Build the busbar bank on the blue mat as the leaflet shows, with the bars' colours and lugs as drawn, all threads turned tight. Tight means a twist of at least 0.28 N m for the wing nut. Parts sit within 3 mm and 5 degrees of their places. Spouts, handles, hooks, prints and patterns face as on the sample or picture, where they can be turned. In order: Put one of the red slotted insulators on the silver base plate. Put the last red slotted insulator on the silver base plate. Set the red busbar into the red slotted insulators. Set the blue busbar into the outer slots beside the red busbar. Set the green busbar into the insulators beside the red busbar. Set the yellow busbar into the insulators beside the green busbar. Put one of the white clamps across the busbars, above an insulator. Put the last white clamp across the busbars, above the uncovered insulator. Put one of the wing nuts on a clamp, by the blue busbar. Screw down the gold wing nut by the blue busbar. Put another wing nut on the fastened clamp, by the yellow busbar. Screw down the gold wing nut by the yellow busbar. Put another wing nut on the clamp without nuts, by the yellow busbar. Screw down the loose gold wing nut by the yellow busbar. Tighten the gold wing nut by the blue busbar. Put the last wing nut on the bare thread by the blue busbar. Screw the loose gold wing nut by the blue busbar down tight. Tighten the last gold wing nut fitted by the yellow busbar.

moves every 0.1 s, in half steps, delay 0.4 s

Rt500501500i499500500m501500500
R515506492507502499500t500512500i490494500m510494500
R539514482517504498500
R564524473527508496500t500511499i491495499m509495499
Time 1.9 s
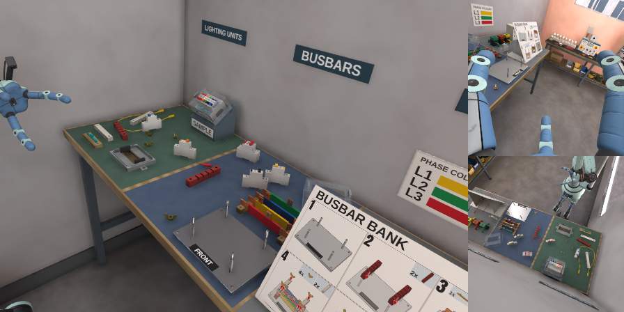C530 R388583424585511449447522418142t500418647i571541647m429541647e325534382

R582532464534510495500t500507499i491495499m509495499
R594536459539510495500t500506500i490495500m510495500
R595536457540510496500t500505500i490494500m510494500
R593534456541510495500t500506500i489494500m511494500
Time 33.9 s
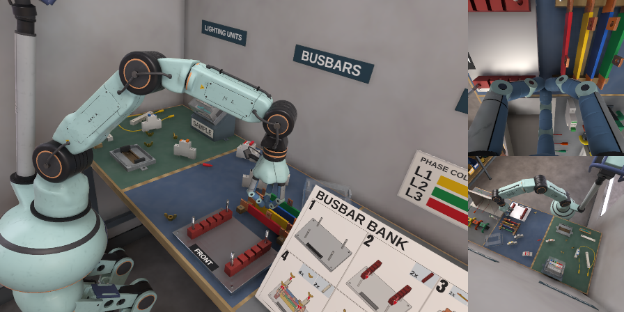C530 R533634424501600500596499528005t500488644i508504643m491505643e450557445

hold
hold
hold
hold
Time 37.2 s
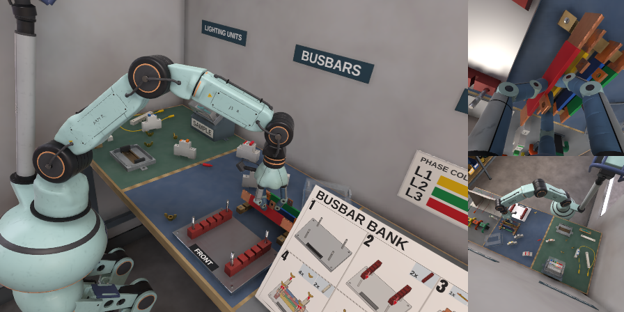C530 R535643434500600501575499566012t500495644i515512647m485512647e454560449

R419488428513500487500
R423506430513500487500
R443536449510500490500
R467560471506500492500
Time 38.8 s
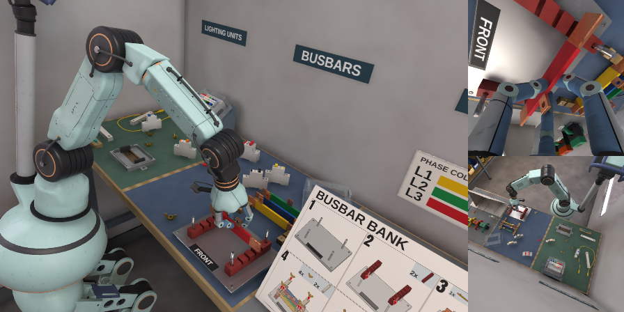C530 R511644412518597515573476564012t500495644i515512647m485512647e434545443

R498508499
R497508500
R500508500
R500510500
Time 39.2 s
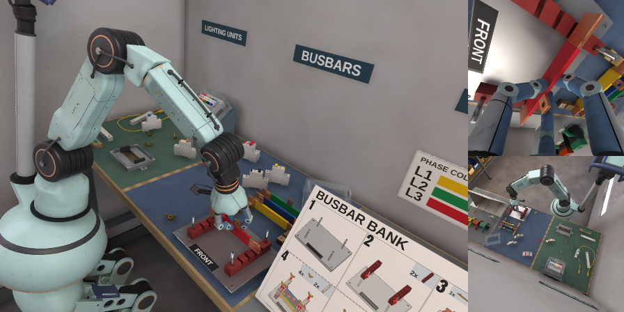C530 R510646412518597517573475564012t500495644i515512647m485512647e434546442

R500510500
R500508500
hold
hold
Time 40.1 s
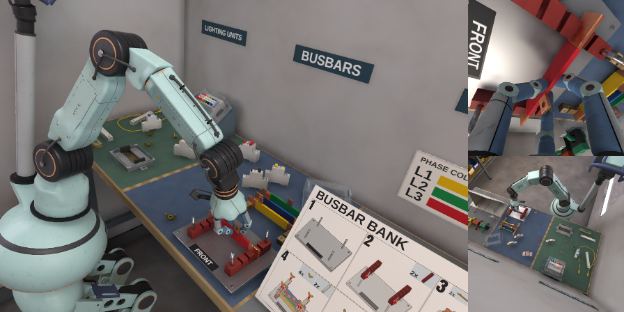C530 R510650412518597517573475564012t500495644i515512647m485512647e436547441

R500498503m498500500
R500480503
R503458502
R509444507498500503500i498498500m500499500
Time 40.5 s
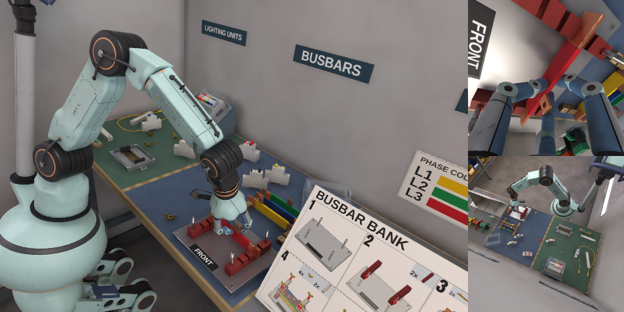C530 R510650412518597517573475564016t500493644i516514648m484514647e436547441

R521440519496500505500t500495501i498497500m502497500
R543444539495500506500t500493502i498497499m502496499
R562454557493500509500t500493502i499497499
R574474567490500510500t500495501
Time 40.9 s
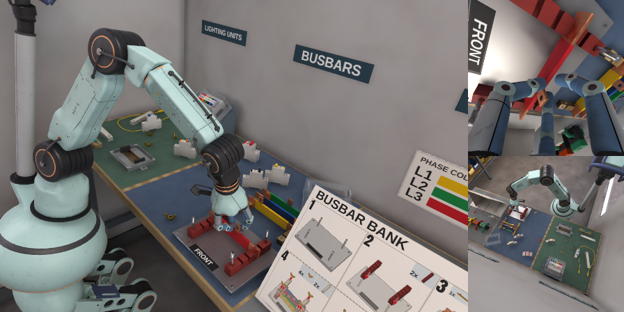C530 R511645412518597517573475564019t500492644i517514648m483514647e434546442

R579492571491500508500t500497501m501499500
R578502572493500509500i500499500
R578510572493500509500
R575528570491500508500m500499500
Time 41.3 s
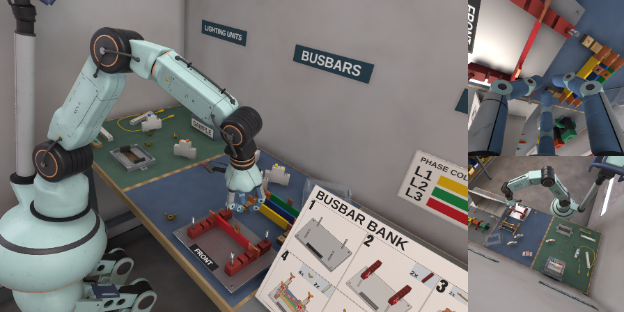C530 R519633420513598513574482565018t500486645i515510647m484510647e436547446

R567542561492500507500
R552544547493500505500
R533538529495498503500
R514520514
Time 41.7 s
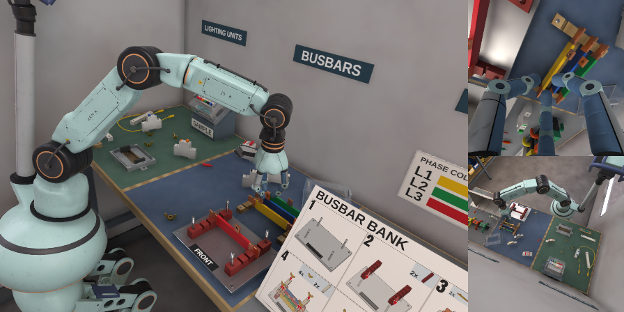C530 R537632436505600505575493566019t500483646i515509647m485509647e450557449

hold
hold
hold
hold
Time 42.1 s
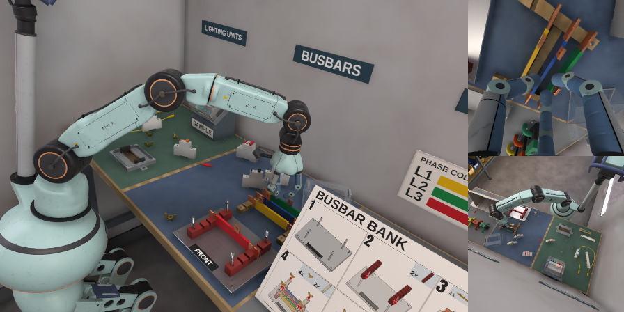C530 R548641446500600500575500566019t500483646i515509647m485509647e462570453

hold
hold
hold
R500522500
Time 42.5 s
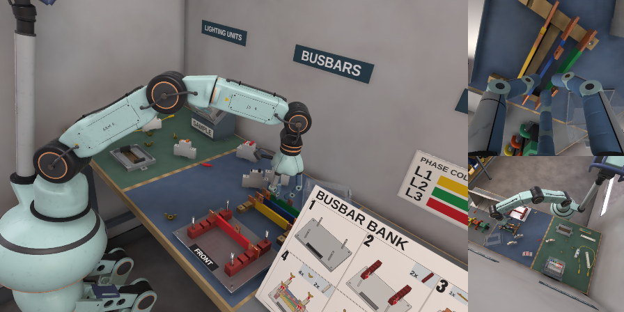C530 R548642447500600500575500567019t500483646i515509647m485509647e463571453

R499542502
R500544503
R499538502
R497534498
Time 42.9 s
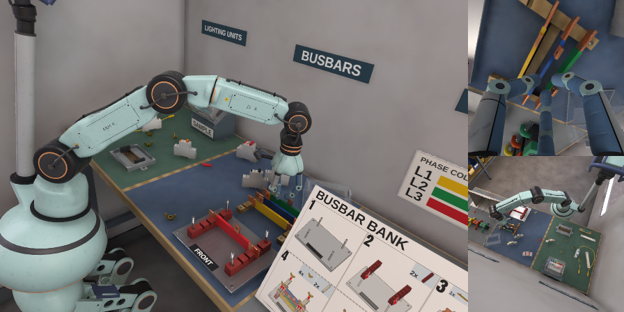C530 R548642447500600500575500567019t500483646i515509647m485509647e463571453

R495526496
R497514498
hold
hold
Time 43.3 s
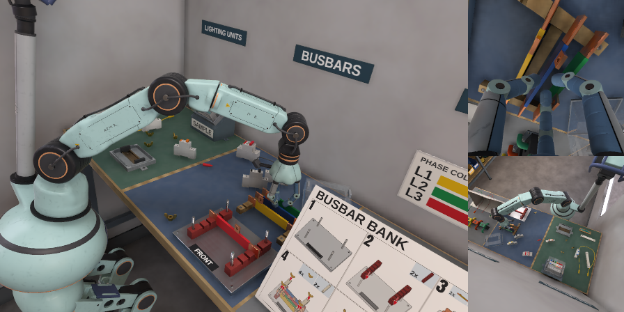C530 R548651447500600500575500567019t500483646i515509647m485509647e464572453

hold
Rt500504501
Rt500516494
Rt500517493
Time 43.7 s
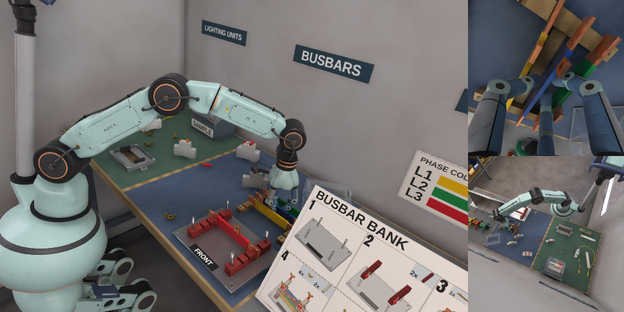C530 R548654447500600500575500567019t500483646i515509647m485509647e464572453

Rt500518491
Rt500517490i500497499m501497499
Rt500517489i499493498m501494498
Rt500518488i499489497m502490497
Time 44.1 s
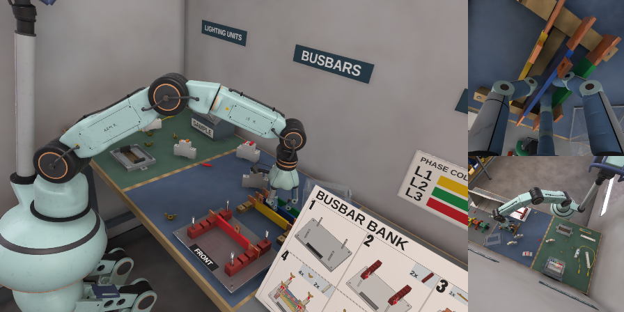C530 R548654447500600500575500567015t500490645i515510647m485510647e464572453

Ri498487496m502487496
Ri496486496m504486496
Ri494485495m506485495
hold
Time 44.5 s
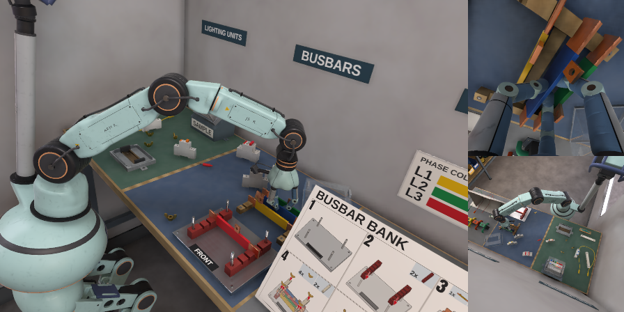C530 R547654447500600500575500567014t500496643i515513647m485513647e464572453

hold
R500474500
R500448500500502500500
R497432498500510500500
R495428493499522502500
R489436488498546503500
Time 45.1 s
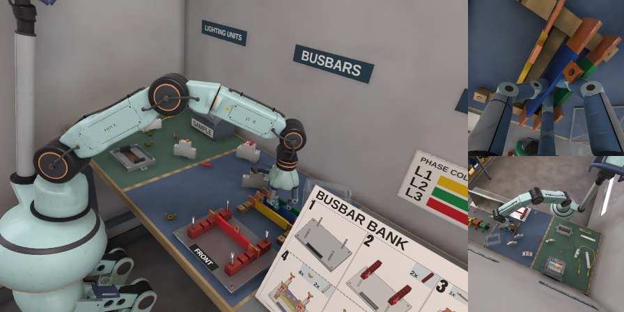C530 R548654447500600500575500567012t500496643i515512647m485512647e464572453

R483446483495568503500
R479454481493578502500
R479464478494580501500
R476476476493582499500
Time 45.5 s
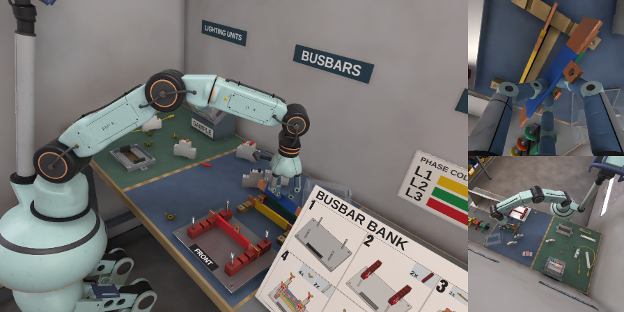C530 R547641446500600499580500560012t500496643i515512647m485512647e462570453

R473486473491582498500
R470492471491580498500
R469496468490580497500
R468498467488580496500
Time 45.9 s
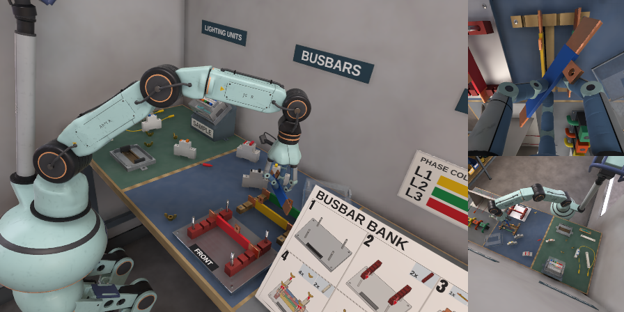C530 R543631442497600496600503508012t500496643i515512647m485512647e459566452

R468498469488580496500
R468498469490580497500
R467498468490580497500
R468498467488580496500
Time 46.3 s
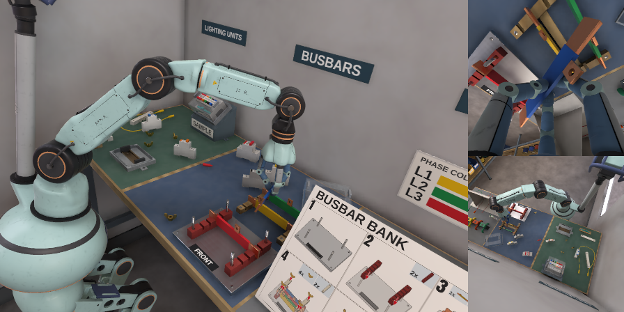C530 R536629435495600492585500448012t500496643i515512647m485512647e454561451

R468498467488582496500
R468500469488582496500
R468502469488580496500
R471508472488580496500
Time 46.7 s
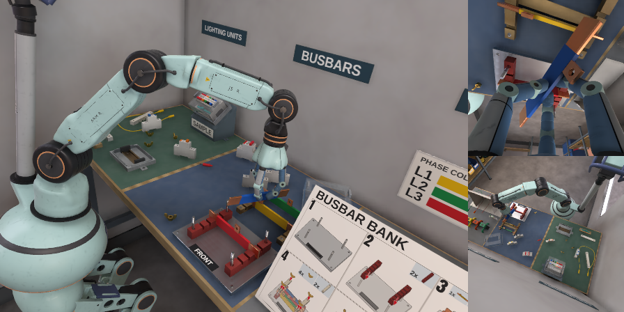C530 R529629428491599488539492408012t500496643i515512647m485512647e450557450

R476516476487578494500
R482536481485572496500
R489552488485562496500
R495556493491538495500
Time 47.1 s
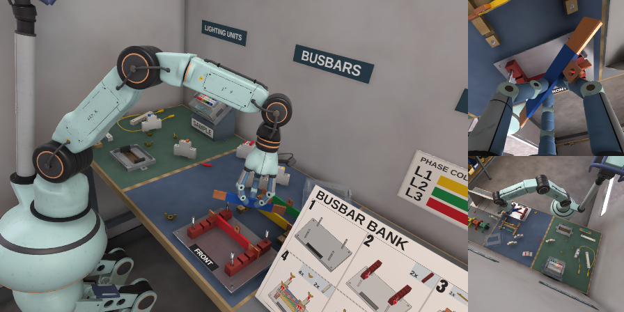C530 R522630421486598486478483404012t500496643i515512647m485512647e447555449

R498546499497512498500
R499528502
hold
R500498500500500500500
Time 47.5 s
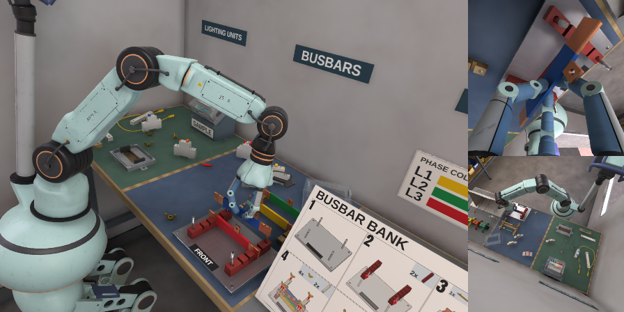C530 R517638416482597485431476432012t500496643i515512647m485512647e448555447

hold
hold
hold
R500500500
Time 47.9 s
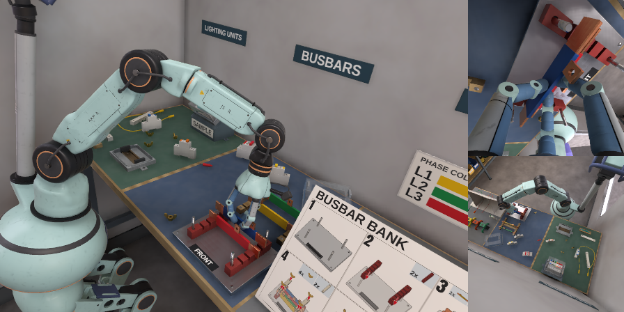C530 R517644416482597484427476436012t500496643i515512647m485512647e450557447

R502506501500500503500
R502510501499500504500
R503510500
R501508498499498502500
R500508500
R502508501
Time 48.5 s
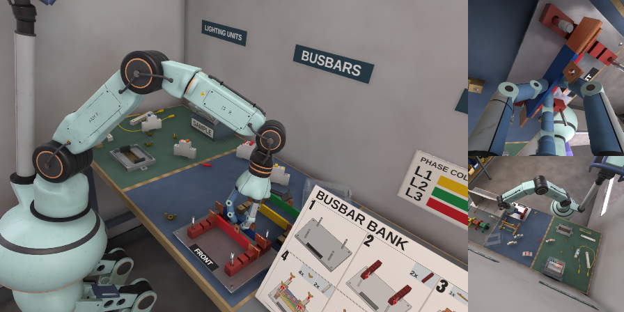C530 R517645416480597484427475436012t500496643i515512647m485512647e450557447

R500508500
R500510500
R500510500
R500506500
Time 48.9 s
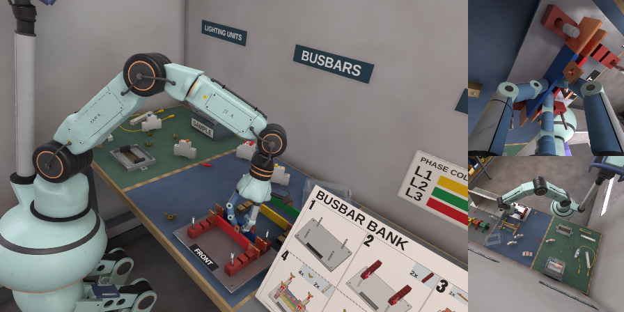C530 R518647416480596483428474436012t500496643i515512647m485512647e452558447

hold
hold
R500500500t500513492i500497500m500497500
Rt500505497i500499500m500499500
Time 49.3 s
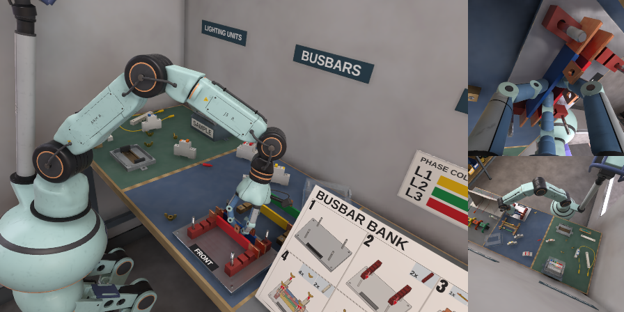C530 R518650416480596483428474436012t500496643i515512647m485512647e452559447

R498500499t500499500i501500500m499500500
Rt500497500i502500499m498500499
hold
R498498499
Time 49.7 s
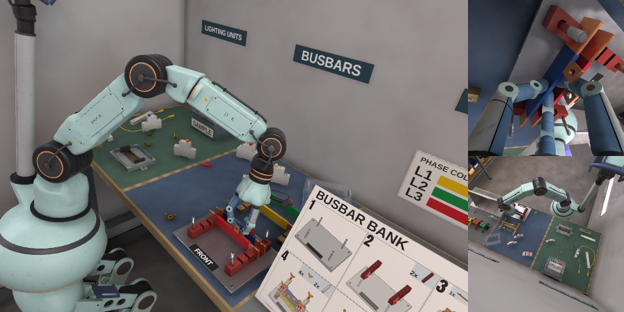C530 R518650416480596483428474436014t500496643i515513648m485513648e452559447

R498480499
R502458501
R508442509501500498500
R518440519504500495500t500495501i498497500m502497500
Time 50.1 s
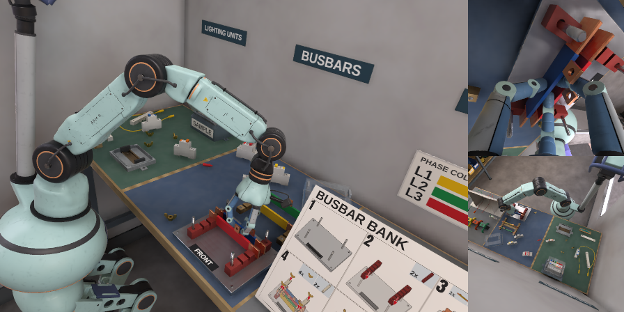C530 R517650416480596483428474436018t500493643i516514647m484514647e452559447

R537444537506500492500t500493502i498496500m502496500
R557452556509500492500t500492503i498496500m502496500
R569474568510500490500t500494502i499497500
R573494571509500489500
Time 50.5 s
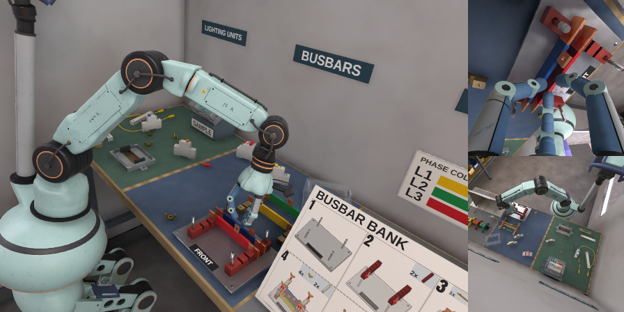C530 R519640417481597484428475436018t500493643i517514647m483514647e450557447

R575502573509500489500t500498501m500499500
R573508571510500488500
R570526569510500488500
R562542563509500489500
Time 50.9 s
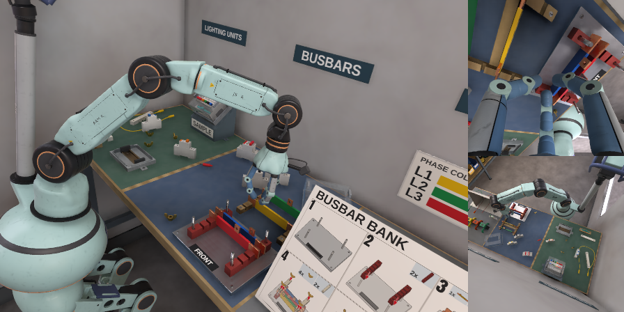C530 R532632430488599490426484434019t500484646i515510647m485510647e454560449

R548544546507500491500
R530536529506500492500
R514520514
hold
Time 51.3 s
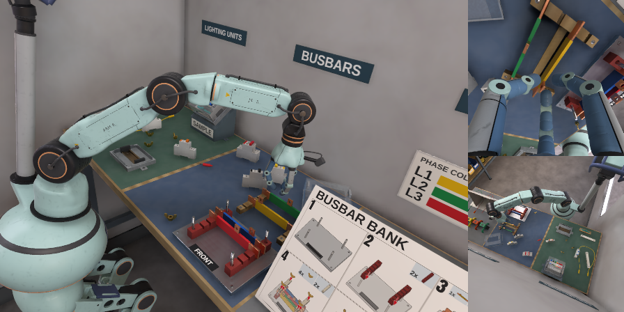C530 R548635446496600497425495434019t500483647i515509647m485509647e463572452

hold
R500500500
R500504500
R500522500
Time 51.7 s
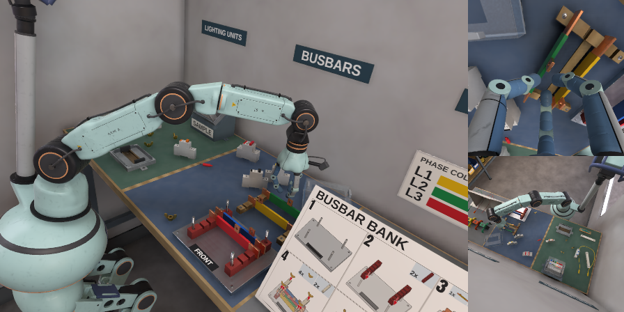C530 R554642451500600500425500433019t500483647i515509647m485509647e467578454

R500538500
R499544502
R499540502
R502532501
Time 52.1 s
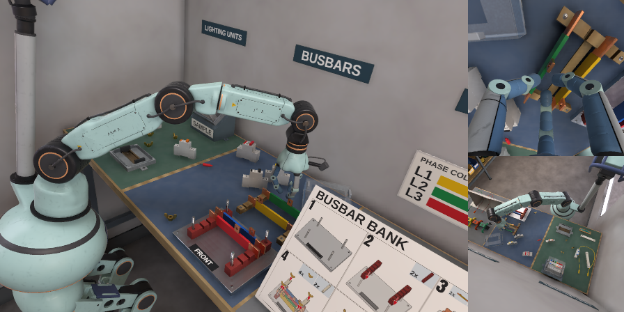C530 R554643451500600500425500433019t500483647i515509647m485509647e467578454

R503524502
R503514502
hold
hold
